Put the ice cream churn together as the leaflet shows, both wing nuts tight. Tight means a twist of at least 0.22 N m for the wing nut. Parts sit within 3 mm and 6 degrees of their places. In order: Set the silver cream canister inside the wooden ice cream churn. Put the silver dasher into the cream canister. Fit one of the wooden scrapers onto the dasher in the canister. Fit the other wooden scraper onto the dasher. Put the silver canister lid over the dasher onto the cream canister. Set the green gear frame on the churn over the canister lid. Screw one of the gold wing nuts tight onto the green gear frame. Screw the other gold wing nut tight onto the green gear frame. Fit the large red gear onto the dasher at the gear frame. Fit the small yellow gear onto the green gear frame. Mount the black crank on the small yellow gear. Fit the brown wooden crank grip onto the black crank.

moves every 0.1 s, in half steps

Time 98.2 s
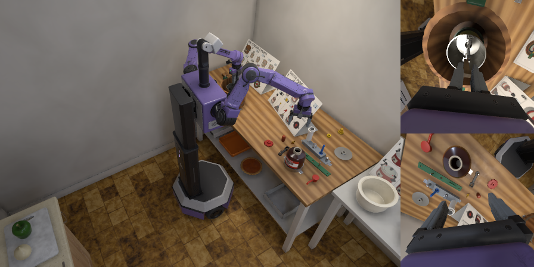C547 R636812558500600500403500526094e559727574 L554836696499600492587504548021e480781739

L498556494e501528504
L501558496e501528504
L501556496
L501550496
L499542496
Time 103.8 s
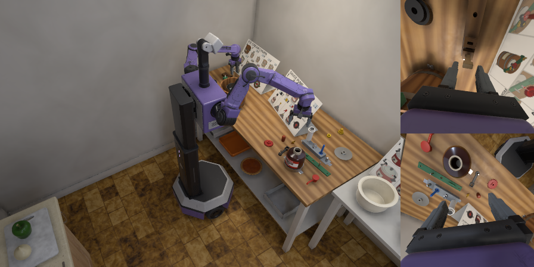C547 R636812558500600500403500526094e559727574 L558856756501600498587500549042e476789739

hold
L500500500500500500460
L500500500500500500460
L499500498500500500464
hold
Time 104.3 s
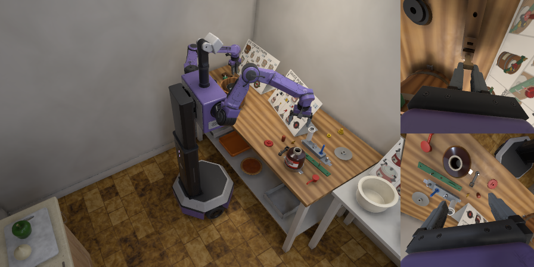C547 R636812558500600500403500526094e559727574 L558856756501600498587500549021e476790739

hold
hold
L500468500
L499436498
L496402489
L491388473501500502500
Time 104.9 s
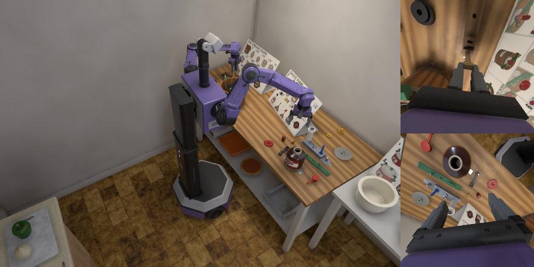C547 R636812558500600500403500526094e559727574 L558848756502600498587500549021e475788739

L486388452503500501500
L480394433503502503500
L475400420504502505500e480482498
L473402414504500505500
L472406410504500505500
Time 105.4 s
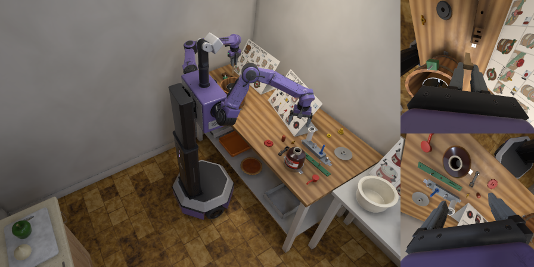C547 R636812558500600500403500526094e559727574 L554826743500600501587499549021e471782739

L475410405503500503500
L478424396503500503500
L484438387504500505500
L490458377504500505500
L495476371504502505500
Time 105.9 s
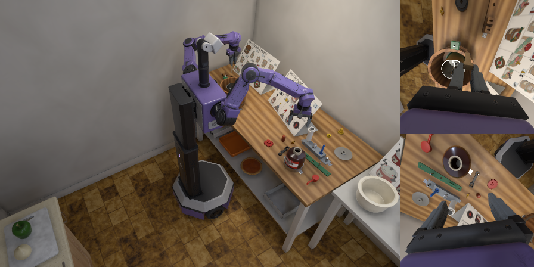C547 R636812558500600500403500526094e559727574 L550810721498600504587499549021e472776738

L499502370503502503500
L498526380503500503500e546480493
L497564417e534506499
L497596454e517534507
L496610487
